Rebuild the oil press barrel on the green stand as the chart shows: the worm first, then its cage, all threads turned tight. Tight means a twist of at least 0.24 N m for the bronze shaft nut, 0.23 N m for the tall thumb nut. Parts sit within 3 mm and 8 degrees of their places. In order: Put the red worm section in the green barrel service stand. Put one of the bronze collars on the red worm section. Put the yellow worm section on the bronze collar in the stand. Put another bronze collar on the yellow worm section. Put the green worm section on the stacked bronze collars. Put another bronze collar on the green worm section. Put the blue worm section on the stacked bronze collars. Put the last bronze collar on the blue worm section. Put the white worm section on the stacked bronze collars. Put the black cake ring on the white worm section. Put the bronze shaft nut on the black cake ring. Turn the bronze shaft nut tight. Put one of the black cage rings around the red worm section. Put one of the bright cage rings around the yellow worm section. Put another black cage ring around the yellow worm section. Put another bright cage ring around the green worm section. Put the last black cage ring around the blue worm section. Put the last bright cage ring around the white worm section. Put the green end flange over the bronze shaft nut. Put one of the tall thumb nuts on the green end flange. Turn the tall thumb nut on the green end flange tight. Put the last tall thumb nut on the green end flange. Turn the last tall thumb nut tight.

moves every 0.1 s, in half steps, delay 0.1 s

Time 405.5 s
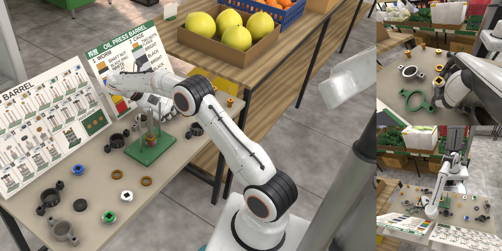C542 R494740537528581552588499453021t523536655i524594656m509561598r486557588l470557579e511651447

R501464497m500500496r500501496l500501497
R502448499m500500496r500501496l500501497
R502436499500498500500m500500496r500501496l500501497
R502416499500496500500m500501497r500501496l500501497
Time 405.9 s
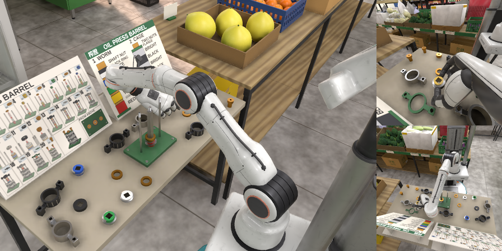C542 R494730537527581552589499454021t523536655i525594656m509561592r486558583l470559575e513646445

R503404497500492500500
R502398495500492500500t503516494m500502498r499502498
R501398493502492499500
R498402481502492499500
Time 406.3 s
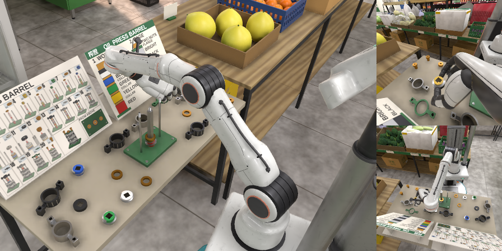C542 R494709537523581553592500460022t523536655i525594656m509564590r486560580l469559573e518637440

R493408461502492499500
R486418442502492499500
R481432427499492498500
R478444415499492498500
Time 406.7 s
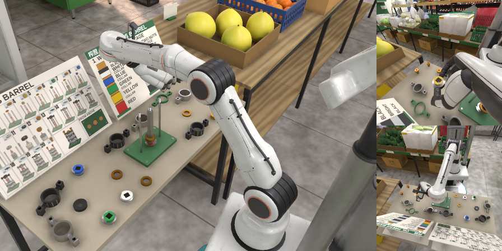C542 R491691526519581555594500467022t524536655i525594656m509564589r485560580l469559573e522626430

R477452412500492500500
R476464405500492500500
R477476403499494498500
R473490400499494498500
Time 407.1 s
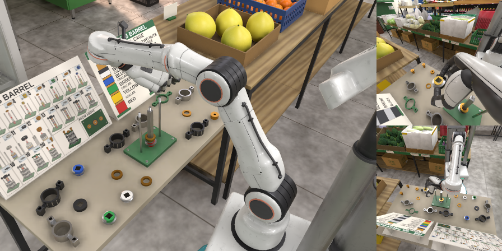C542 R485683506516581557596500473022t524536655i525594656m509564589r485560580l469559573e527618418

R475498404499492498500
R479504413499494498500
R483506426498496501500
R485506445498498501500
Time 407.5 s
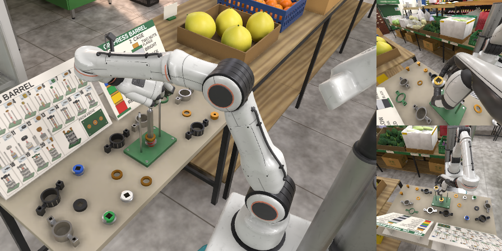C542 R479683487513581558598500479022t524536655i525594656m509564589r485560580l469559573e529615409

R490502460
R496502478
R499500489
hold
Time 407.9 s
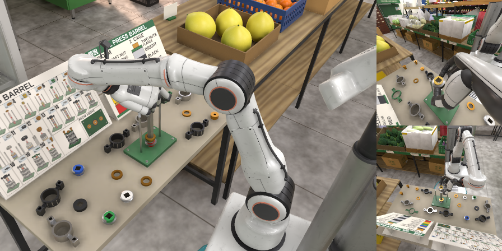C542 R477684482513581558598500479022t524536655i525594656m509564589r485560580l469559573e529614408

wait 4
R503498501
hold
hold
hold
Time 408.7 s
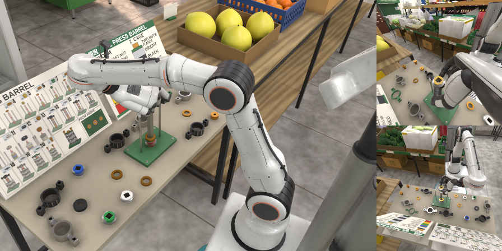C542 R477684482513581557598500479022t524536655i525594656m509564589r485560580l469559573e529614408

R504514498
R504526498499498498500
R504524498
R504514498
R504510498
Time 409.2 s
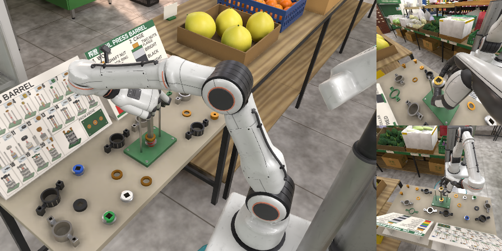C542 R477688482513581557598498480022t524536655i525594656m509564589r485560580l469559573e528615408

R502512499
R502514499
R503514501
R503514501
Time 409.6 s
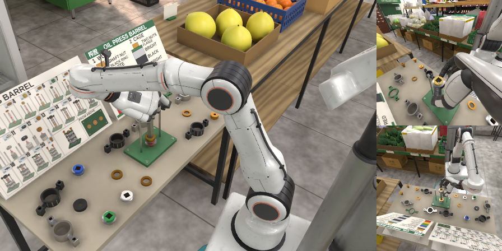C542 R477692482513581557598499480022t524536655i525594656m509564589r485560580l469559573e527615408

R504512498
R504512498
R502512499
hold
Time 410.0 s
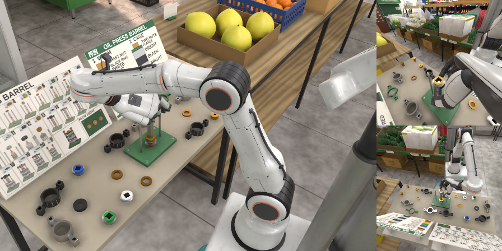C542 R477695482513581557598498480022t524536655i525594656m509564589r485560580l469559573e526616409

R502500499498500501500i502484493r500501499
hold
hold
R502514499
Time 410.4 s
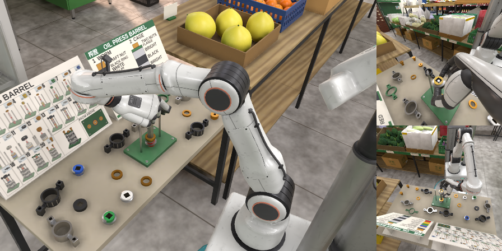C542 R477696482513581557598498479022t524536655i524594656m509564589r486561580l469559573e526616409

R502532499
R502548499
R502558499
R502570499
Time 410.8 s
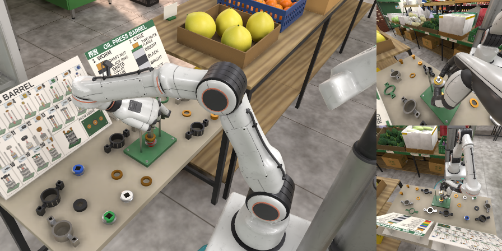C542 R477704482513581557598498479022t524536655i524594656m509564589r486561580l469559573e523618410

R504572498
R504562498
R504550498
R504536498
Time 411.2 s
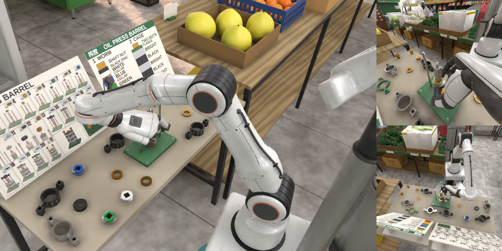C542 R477718482514581557598498479022t524536655i524594656m509564589r486561580l469559573e519621412

R504528498
R503520501
R503514501
R504506498
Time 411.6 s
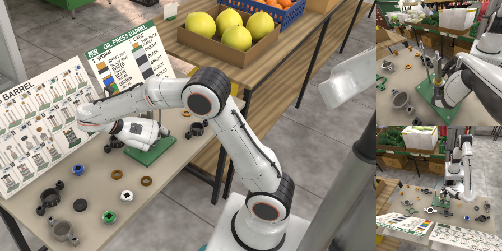C542 R477725482514581557598498479022t524535655i524594656m509564589r486561580l469559573e516623413

R504500498
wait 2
Rt500508498i501492497
Rt499500500i500499500
Rt500499500i500501500
R503502501t500499500i500501500
Rt500498500i500502500
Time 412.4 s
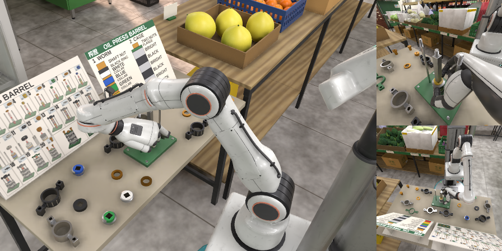C542 R477726481514581556598498479024t524534655i524595656m509564589r486561580l469559573e516623413

Rt500497500i500502500
Rt499495505i499508503m500499506r500500504l501498503
Rt499495505i499507503m500498510r500499506l501497505
Rt498497504i499504502m500498511r500495507l501497508
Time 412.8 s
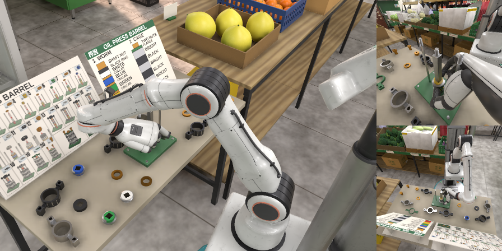C542 R477726481514581557598498479030t524530657i524599657m509563591r486561581l469559573e516623413

Rm500500508r500498507
R504484500m500500505r500499507l500500504
R504460500t498501501m500500503l500500503
R503434501t498502500r500500503
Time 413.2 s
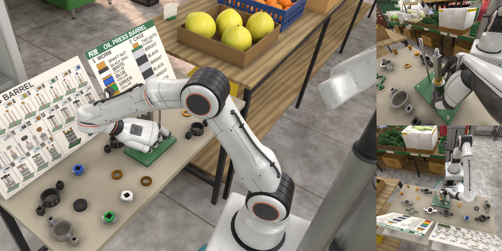C542 R477724481514581557598498479034t522527661i523603659m509562604r486557592l469556582e517622412

R502412499m500500501l501500502
R502400499t501502499r500500501
R503392501t501502499
R503392501t502502498
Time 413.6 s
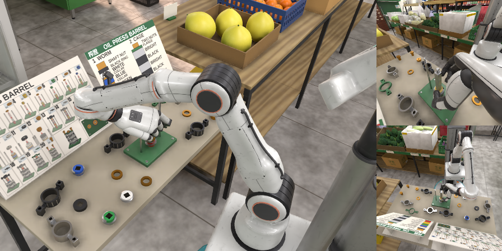C542 R477705481513582556598499480032t520529660i523603659m509561605r486557594l470556584e525617409

R503394501498498501500t502501497
R503408503494492501500
R506428504485482500500
R513446505478476501500
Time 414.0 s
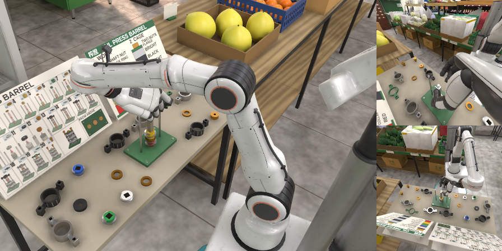C542 R477684481509584553599499485031t522530657i523603659m509561605r486557594l470556584e532613407

R523458507478474501500
R533474509478474501500
R542498509479474499500
R546516509481474498500
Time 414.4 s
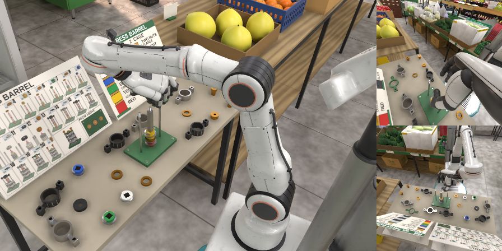C542 R482678482499592538600499505031t523530657i523603659m509561605r486557594l470556584e543608404

R545522508483474497500
R544522508485476496500
R543522507485474496500
R543524507487474495500
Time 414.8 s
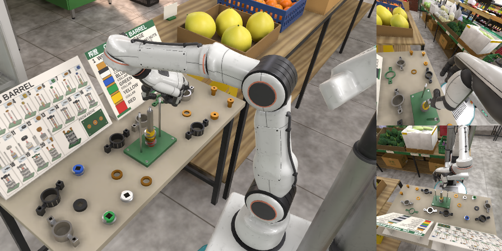C542 R491683483495597525597499525031t523530657i523603659m509561605r486557594l470556584e552606401

R543524507489474496500
R543524507489474496500
R544524508491474495500
R542524509493476494500
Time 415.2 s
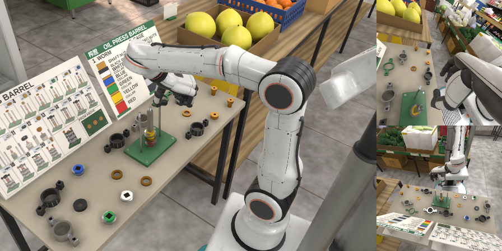C542 R500689484493599515590500544031t523530657i523603659m509561605r486557594l470556584e560605396

R539524513496476495500
R536524516497474497500
R536526521497474497500
R532526527499474498500
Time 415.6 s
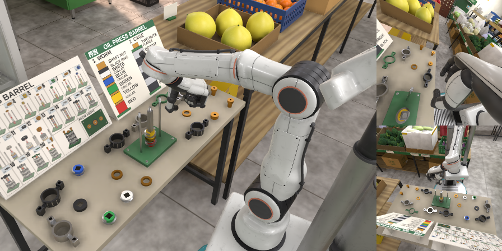C542 R508695487493599509579500561031t523530657i523603659m509561605r486557594l470556584e566604392

R528524531499474498500
R522524534502474499500
R516522539503474501500
R511520543503474503500
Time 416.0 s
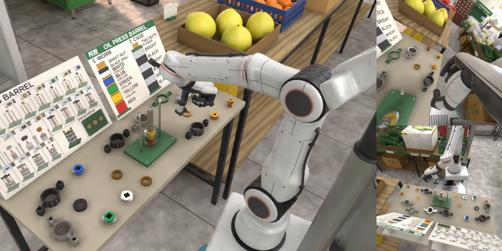C542 R514701494493600506565500576031t523530657i523603659m509561605r486557594l470556584e568604390

R508516545503474503500
R503516545506474504500
R500514547507474506500
R498512547506474508500
